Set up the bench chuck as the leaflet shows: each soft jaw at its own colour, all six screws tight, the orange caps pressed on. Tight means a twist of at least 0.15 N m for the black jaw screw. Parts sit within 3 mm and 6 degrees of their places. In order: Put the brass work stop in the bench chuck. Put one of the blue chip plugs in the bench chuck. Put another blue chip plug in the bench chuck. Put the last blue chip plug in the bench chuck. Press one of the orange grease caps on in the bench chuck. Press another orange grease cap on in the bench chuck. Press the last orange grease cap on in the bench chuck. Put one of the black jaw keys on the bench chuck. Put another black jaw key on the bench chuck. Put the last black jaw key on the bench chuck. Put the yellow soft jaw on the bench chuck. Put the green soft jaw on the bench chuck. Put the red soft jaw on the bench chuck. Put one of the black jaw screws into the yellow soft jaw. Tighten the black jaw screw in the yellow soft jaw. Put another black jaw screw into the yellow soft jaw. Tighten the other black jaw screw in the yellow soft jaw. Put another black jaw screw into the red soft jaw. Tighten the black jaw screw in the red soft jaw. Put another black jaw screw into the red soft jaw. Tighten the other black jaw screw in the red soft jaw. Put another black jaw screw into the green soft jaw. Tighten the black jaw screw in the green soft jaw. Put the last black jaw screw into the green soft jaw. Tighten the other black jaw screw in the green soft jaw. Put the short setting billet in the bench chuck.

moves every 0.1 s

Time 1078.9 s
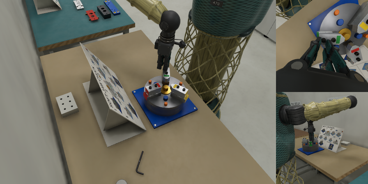C550 R531665436500600500471500404017e446565510

R500500497500477500500
R500499498500490500500
hold
hold
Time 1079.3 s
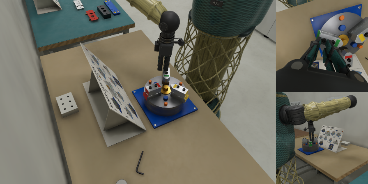C550 R531665435500600500491500400017e446565509

R501500500500500500500
R501500501500505500483
R501500503500515500500
R502500505500527500500
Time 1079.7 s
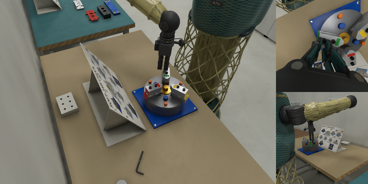C550 R531665435500600500476500403011e446565509

R503500506500539500500e498505503
R504500507500546500500e499508502
R506500506500548500500e498507502
R507501505500549500500e499505499
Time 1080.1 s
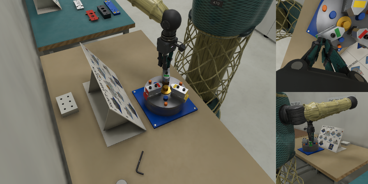C550 R533665438499600500419499442010e446567510

R508501504500549499500e500505498
R508501503500549499500e500507498
R508501501500548499500e500507497
R508501500500548499500e501507495
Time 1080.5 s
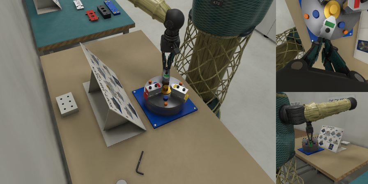C550 R536665439499600500401499512010e446569509

R508501499500549499500e501509495
R508501497500549499500e501508494
R507501496500548499500e502508493
R506501495500548499500e501510495
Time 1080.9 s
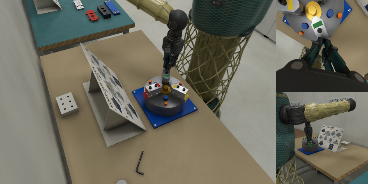C550 R539665437499600500435499576010e447572506

R505501494500550499500e501509495
R504501494499550499500e501509496
R502501495499542500500
R501501496500532500500
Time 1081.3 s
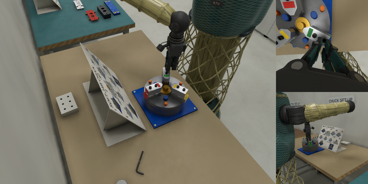C550 R540665434499600500498500600010e447575503

R501501498500518499500
R501501500500506499500
hold
R501501501500500500500
hold
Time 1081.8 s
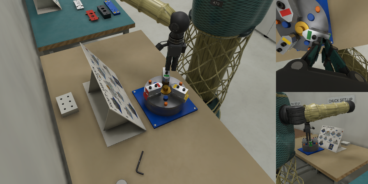C550 R540665434499600500509500600010e447576503

R501501502500499500514
R501501503500491500506
R501501505500480500500
R499500505501466500500e498497504
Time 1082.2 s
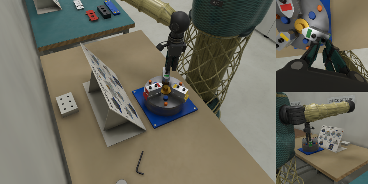C550 R540665435499600499494500600017e447575503

R498500506501455500500e498498506
R497500507500451500500e498494507
R496499507500451500500e498494508
R494499505500451500500
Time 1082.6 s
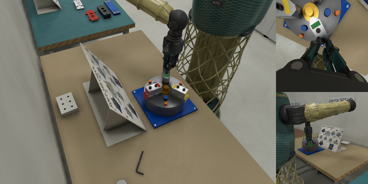C550 R539665438499600500430500571017e446573506

R494501504501451500500
R493499502501451500500e499491505
R493499501500451500500e499494506
R493500500500452500500e498495507
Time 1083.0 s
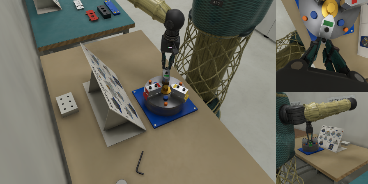C550 R536665439500600500400500504017e446569509

R492500499500452500500e500495505
R492499497500451501500e499494504
R494499495500451501500e501494499
R495500494500451500500e502494498
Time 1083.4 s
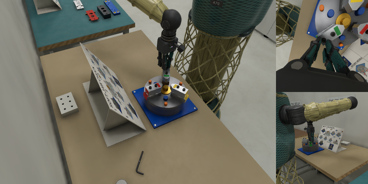C550 R533665438499600500424500435017e446567510

R496500493500451500500e501494499
R497500493500455500500e502496497
R498499494500463501500e501497497
R499499496500474501500
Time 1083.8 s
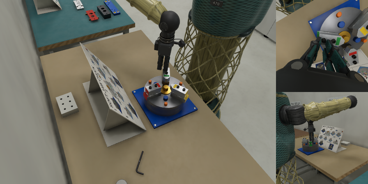C550 R531665435500600500480500402017e446565509

R500500498501487500500
hold
hold
R501500502499511500483
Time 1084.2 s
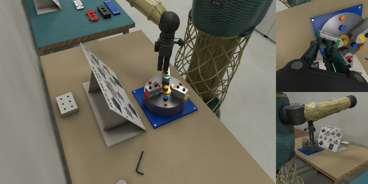C550 R531665435500600501492501400017e447565509

R502500504499524500500
R503500506500536500500
R504500507500544500500e498506503
R505500506500547500500e498508502
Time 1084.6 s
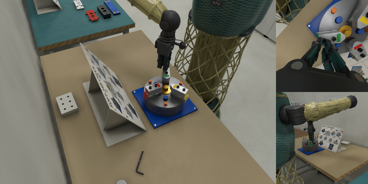C550 R532665437499600500444499417011e446566510

R506500506500549499500e500507500
R507500505500549499500e500505499
R508500503500548499500e500507498
R508500502500548499500e500508498
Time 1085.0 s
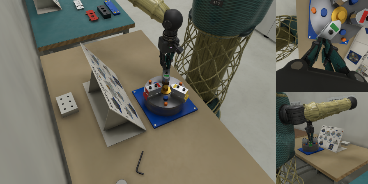C550 R534665439499600500403499477010e446568510

R509500501500549499500e501507495
R509500499500549499500e501507494
R508500498500549499500e501507494
R507500497500549499500e501509495
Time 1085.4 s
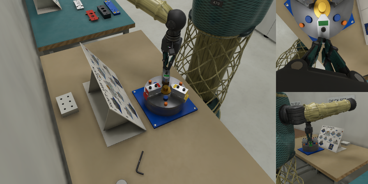C550 R538665438499600500413499550010e446571507

R506500496500548499500e502508494
R505501495500549499500e502508494
R504501494500550499500e502507494
R503501494500546500500e501509495
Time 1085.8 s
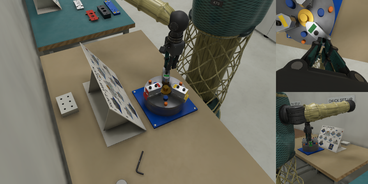C550 R540665436499600500470500596010e447574504

R502501496500536500500
R501501498500524500500
hold
hold
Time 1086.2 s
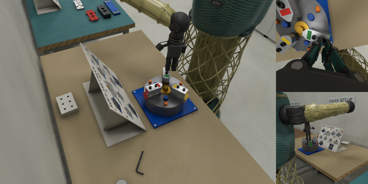C550 R540665434499600500508500600010e447576503

R501501502500500499500
hold
R501501502500500500500
hold
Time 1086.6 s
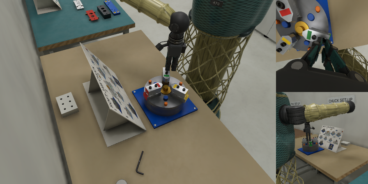C550 R540665434499600500509500600010e447576503

hold
R501501503501489500514
R500501505501476500506
R499501507500463500500
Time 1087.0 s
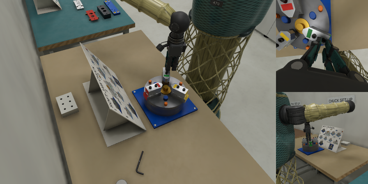C550 R540665435499600500492500600022e447575503

R498500507500453500500e498497507
R497499507501451500500
R496499506501451500500
R494499505500451500500
